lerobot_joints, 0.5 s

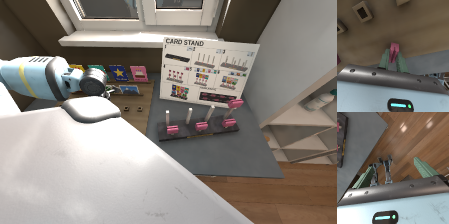R joints 142 62 -79 126 -64 107 -111, 375 -270 287, 1 1 -100, -1 -100 -1, 110. L joints 101 103 -92 140 84 -82 40, 233 423 34, -21 0 -98, 5 -100 -1, 19. Torso joints 350. Base. Head 38 54. Camera 191 45 481, 46 36 -81, 61 -79 0
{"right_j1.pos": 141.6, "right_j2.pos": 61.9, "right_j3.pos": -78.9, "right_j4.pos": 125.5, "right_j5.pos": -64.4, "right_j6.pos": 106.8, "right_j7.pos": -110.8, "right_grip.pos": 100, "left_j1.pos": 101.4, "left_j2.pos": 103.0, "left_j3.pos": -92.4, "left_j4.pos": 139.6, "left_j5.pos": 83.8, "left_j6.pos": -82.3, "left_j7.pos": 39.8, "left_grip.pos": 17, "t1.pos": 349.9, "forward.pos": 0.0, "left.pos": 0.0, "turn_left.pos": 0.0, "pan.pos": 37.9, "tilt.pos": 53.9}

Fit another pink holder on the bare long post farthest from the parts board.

{"right_j1.pos": 141.6, "right_j2.pos": 61.9, "right_j3.pos": -78.9, "right_j4.pos": 125.5, "right_j5.pos": -64.4, "right_j6.pos": 106.8, "right_j7.pos": -110.9, "right_grip.pos": 100, "left_j1.pos": 104.4, "left_j2.pos": 99.1, "left_j3.pos": -84.9, "left_j4.pos": 139.5, "left_j5.pos": 90.8, "left_j6.pos": -90.2, "left_j7.pos": 39.7, "left_grip.pos": 0, "t1.pos": 349.9, "forward.pos": -0.1, "left.pos": -0.1, "turn_left.pos": 0.0, "pan.pos": 37.9, "tilt.pos": 53.9}
